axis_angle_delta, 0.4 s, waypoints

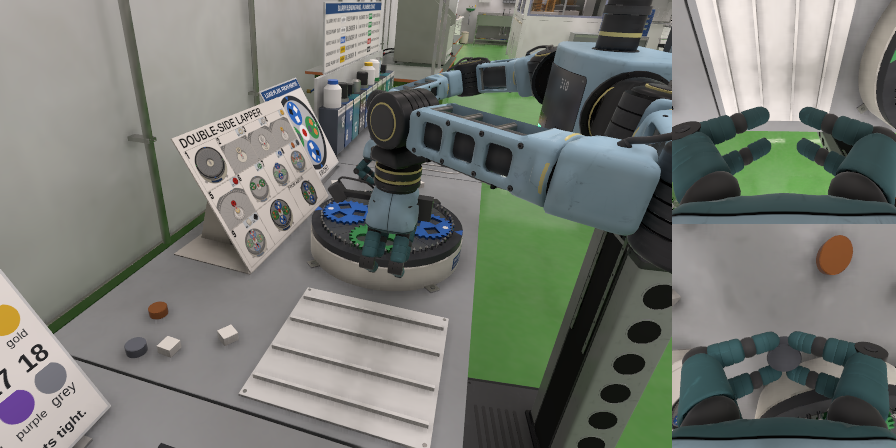R 443 -265 44, 1 0 -100, -96 27 -1, 7, tips 19 -11 108, 19 11 108, -19 10 107, -19 -10 107. L 384 309 154, 1 0 -100, -13 -99 0, 25, tips 19 21 110, 19 -21 109, -19 -21 109, -19 21 109. Base. Camera 376 834 503, 14 -87 -47, -98 -17 3

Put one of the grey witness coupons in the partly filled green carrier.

right position: -2.6 8.7 5.5; rotation: -0.04 0.99 0.12 0.3; gripper: 0.0; thumb: 0.0 0.7 -0.5; index: 0.0 -1.2 -1.0; middle: 0.0 -1.0 -0.8; ring: 0.0 1.1 -0.9
left position: 0.0 0.0 0.0; gripper: 2.5; thumb: 0.0 0.0 0.0; index: 0.0 0.0 0.0; middle: 0.0 0.0 0.0; ring: 0.0 0.0 0.0
base: 0.0 0.0 0.0
